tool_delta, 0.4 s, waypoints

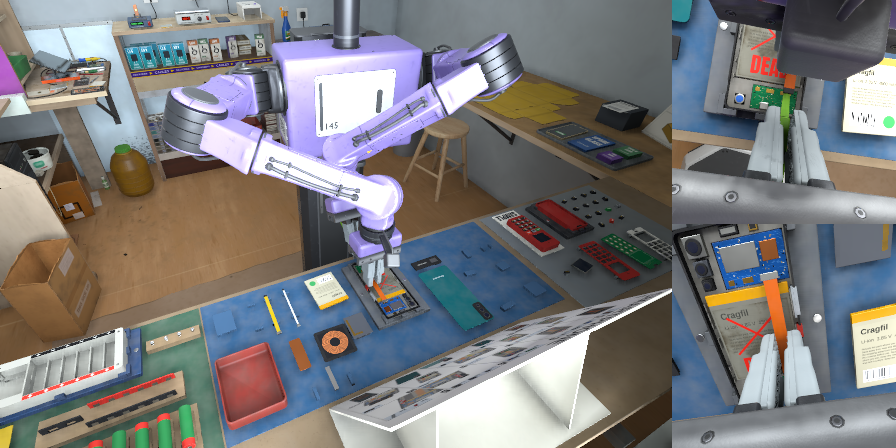R 78 583 546, 0 100 0, -91 0 -41, 9. L 48 562 617, 19 88 -43, -92 0 -40, 10. Base. Camera 618, 0 62 78, 100 0 0

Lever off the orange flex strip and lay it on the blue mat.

R493562485500502500499 L500500499500500500490 B500500500
